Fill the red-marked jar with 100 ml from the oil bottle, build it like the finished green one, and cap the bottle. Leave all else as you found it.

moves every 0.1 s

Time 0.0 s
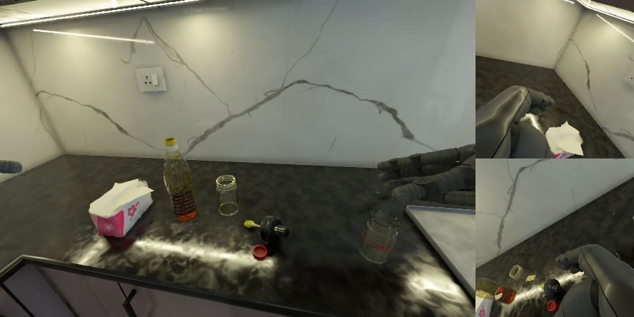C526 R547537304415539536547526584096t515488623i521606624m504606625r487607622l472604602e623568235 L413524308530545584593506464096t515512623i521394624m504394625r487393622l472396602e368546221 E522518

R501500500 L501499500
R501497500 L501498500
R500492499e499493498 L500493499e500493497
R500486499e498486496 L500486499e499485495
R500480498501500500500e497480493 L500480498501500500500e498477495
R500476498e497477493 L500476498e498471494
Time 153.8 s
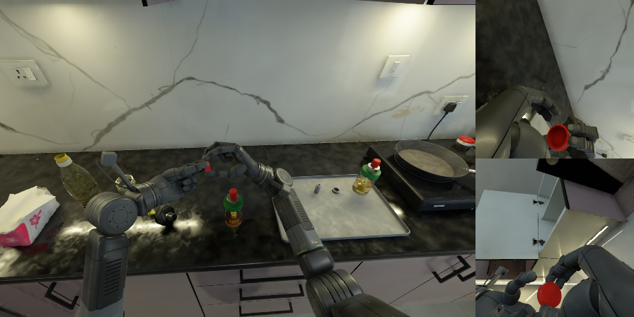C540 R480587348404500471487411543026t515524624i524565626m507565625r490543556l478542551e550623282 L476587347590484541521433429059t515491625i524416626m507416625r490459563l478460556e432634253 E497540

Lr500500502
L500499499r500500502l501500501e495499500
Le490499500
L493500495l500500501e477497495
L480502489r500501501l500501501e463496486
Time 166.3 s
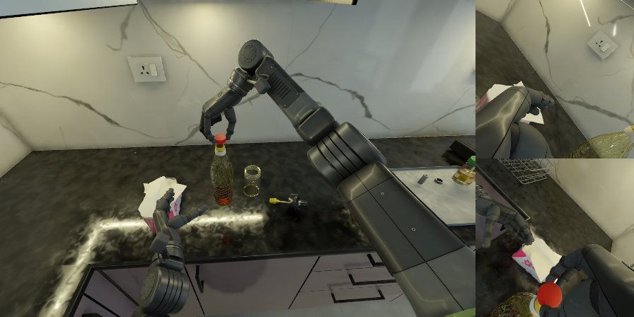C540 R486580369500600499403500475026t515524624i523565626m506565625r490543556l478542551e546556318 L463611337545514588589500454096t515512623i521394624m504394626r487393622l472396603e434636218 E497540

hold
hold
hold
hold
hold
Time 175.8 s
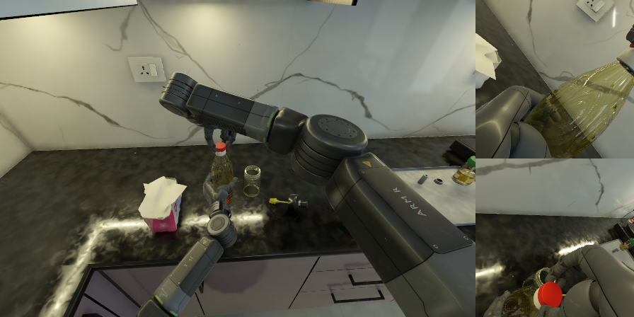C540 R486590373500600503573498568027t515523625i524565626m506566625r490543556l478542551e536551316 L488628378546514588589500454049t515491624i521427625m504428625r487425621l472411609e444631261 E497540

R500500499t500499500i500501500m500501500
R500500499t500498500i500502500m500502500
Rt500498500i500502500m500503500
Rt500495500i500507500m500507500r500499501l500499501
Rt501495500i500509500m500510500r500499502l500500503
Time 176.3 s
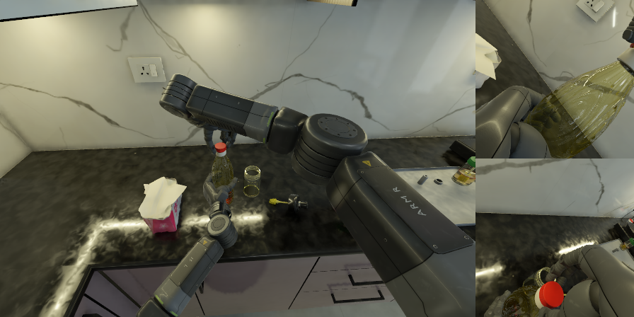C540 R486591373500600503573498568034t514520625i524569625m506570625r490543556l478542551e536551316 L488629377545514588589500454049t515491624i521427625m504428625r487425621l472411609e445632260 E497540

Rt501497500i500507500m500507500r500498506l500499504
Rm500503500r500499504l501498506
Rt500501500r500497504l501498503
Rr500499505l500499502 Lt498490500i499505499m500505499
R500498499500497500500l500500502e503493500
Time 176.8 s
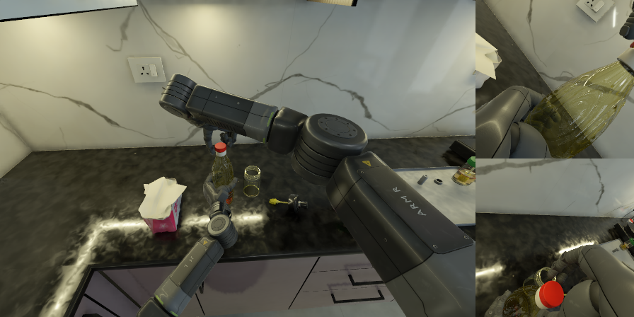C540 R485591373500600503573498568044t515517625i524576626m506576625r490540562l478540557e536551316 L488629377545514588589500454049t515491624i521427625m504428625r487425621l472411609e445632260 E497540

R500498499500484500500e520486502
R501498500500469500500r500500502
R502499499500456500500r500500501e550493505
R502500499500450501500l501499501e554506504
R501499498500447501500
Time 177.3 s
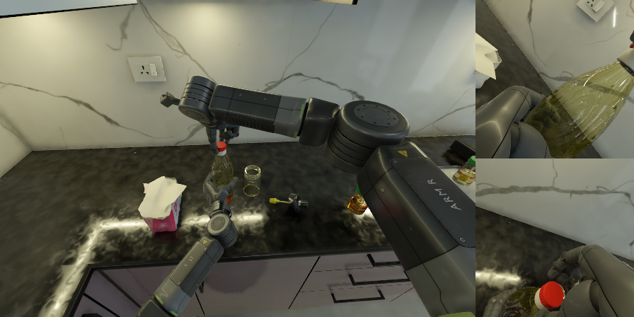C540 R485590373499600502529498596043t515518625i524576626m506576625r490540566l478540559e552546317 L488628377545514588589500454049t515491624i520427625m504428625r487425621l472411609e445631260 E497540

R500498499500447501500
R500498499500447500500
R499499499500447500500e532512497
R499499499500448501500
R500499500500450501500
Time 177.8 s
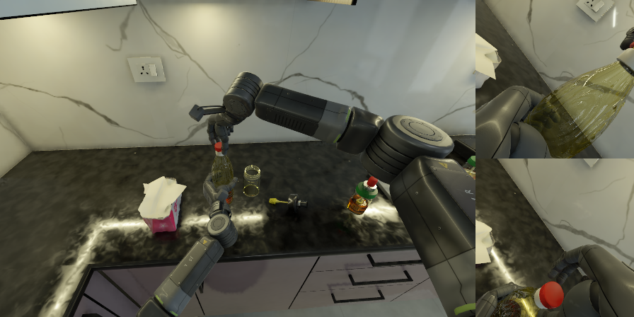C540 R485590373498600500444499583043t515518625i524576626m506576625r490540566l479539560e569553316 L487628377545514588589500454049t515491624i520427625m504428625r487425621l472411609e444631260 E497540

R500499500500451501500
R500499499500452501500
R499499499500450501500
R499499499501448500500
R498499498501452501500
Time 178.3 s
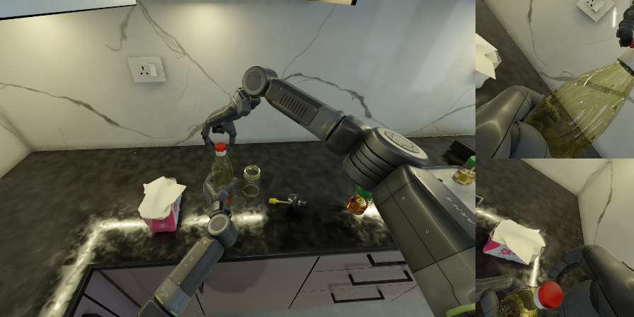C540 R485590373498600498401498515043t515518625i524576626m506576625r490540566l479539560e561558317 L487628377545514588589500454049t515491624i520427625m504428625r487425621l472411609e444631260 E497540

R499499498501459500500
R500499498500472500500
hold
hold
R501499499501500500500
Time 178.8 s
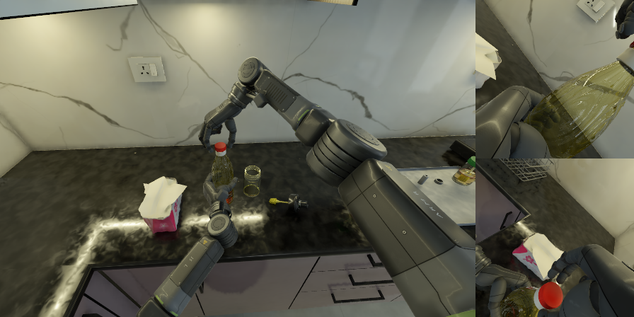C540 R485590372498600497403497475043t515518625i524576626m506576625r490540566l479539560e545554317 L488628377545514588589500454049t515491624i520427625m504428625r487425621l472411609e445632260 E497540

hold
hold
R500496500501500498500t500504500i499496500m500497500
R501494501503500498500t500510500i499491500m500491500
R501494501t500511500i500489500m500488500
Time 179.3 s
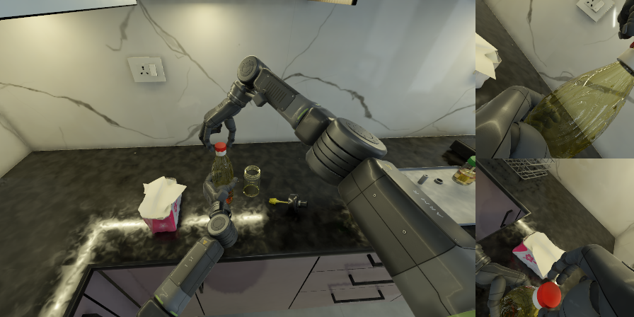C540 R485589373500600499403499475037t515521625i524572626m506573625r490540566l479539560e545554317 L488628377545514588589500454049t515491624i520427625m504428625r487425621l472411609e444632260 E497540

R502497500501500499500t501511498i500495499m500495499r500500499l500500499
Rt502523492i499489496m500492496r500500497l500500498
Rt504537484i497482494m500486493l501500497
Rt503529489i498484495m500488495r500500497
R499499499500502500500t502525491i498485496m500489496r500500497l501501497
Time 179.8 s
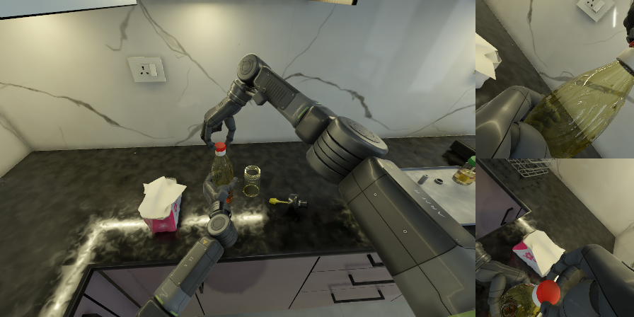C540 R486589373500600500403500475026t516528624i524569625m506568624r490540563l479539557e545553317 L488628377545514588589500454049t515491624i520427625m504428625r487425621l472411609e444632260 E497540

R500502499501512500500r500500497
R501506499501524500500r500500497l500500498e541513503
R502507499500535500500t503527490i497484495m499488495r500500497l500500498
R502507499500544500500t504531488i497482495m499486495l500500498
R501506499500550500500t505536483i497480493m499484493r500501498l500501498
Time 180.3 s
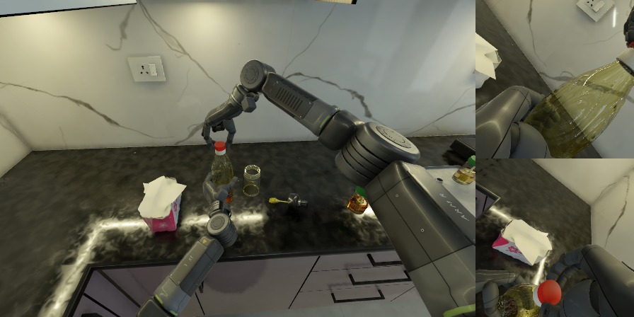C540 R486589373501600500401501517026t515527624i524568625m506568624r490540559l479540553e561556318 L487628378545514588589500454049t515491624i520427625m504428625r487425621l472411609e444631261 E497540

R501506499500551500500m500485494r500501498l500501498
R500506498500551500500e517495497
R500505498500552500500t505536484r500501499l500501499e505494499
R500505499500552500500e493494501
R501505500500546499500e484493502
